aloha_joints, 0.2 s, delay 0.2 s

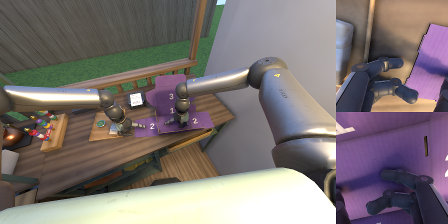R joints 91 25 -117 100 -66 -9 -100, 502 -140 8, 7 -6 -100, -12 -99 5, 59, tips 0 -98 131, 23 -7 135, 0 -21 98, -23 -7 133. L joints 95 37 -124 104 -55 -3 -105, 486 194 3, 1 -7 -100, 18 -98 7, 58, tips 0 98 131, 23 8 134, 0 22 97, -23 8 134. Torso joints 763. Base. Head -7 53. Camera 126 -8 659, 60 -8 -80, -12 -99 0
[1.653, 0.642, -2.172, 1.817, -0.952, -0.047, -1.829, 0.46, 0.000, 0.098, 0.131, 0.023, 0.008, 0.134, 0.000, 0.022, 0.097, -0.023, 0.008, 0.134, 1.580, 0.442, -2.042, 1.739, -1.145, -0.151, -1.738, 0.47, 0.000, -0.098, 0.131, 0.023, -0.007, 0.135, 0.000, -0.021, 0.098, -0.023, -0.007, 0.133, 0.763, 0.000, 0.000, 0.000, -0.125, 0.925]

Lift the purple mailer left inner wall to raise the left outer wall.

[1.652, 0.626, -2.164, 1.813, -0.958, -0.043, -1.815, 0.46, 0.000, 0.098, 0.131, 0.023, 0.004, 0.137, 0.000, 0.022, 0.097, -0.023, 0.002, 0.138, 1.568, 0.399, -2.061, 1.705, -1.175, -0.158, -1.718, 0.35, 0.000, -0.090, 0.137, 0.023, -0.006, 0.135, 0.000, -0.021, 0.098, -0.023, 0.003, 0.140, 0.762, 0.000, 0.000, 0.000, -0.127, 0.927]
